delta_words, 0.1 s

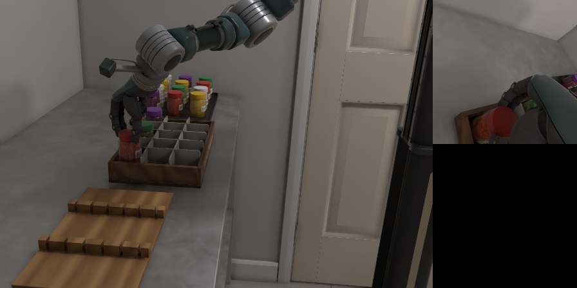R -180 344 950, 0 100 0, -65 0 76, 39, tips 15 19 124, 24 72 125, 6 74 126, -10 43 56, -22 42 51. Base. Camera 446, 1 36 93, 100 -3 0

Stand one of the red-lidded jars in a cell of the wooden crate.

R down 15 tipaway 0 close 15t501514497i499494499m500492498r500499500l500500500 B500500500
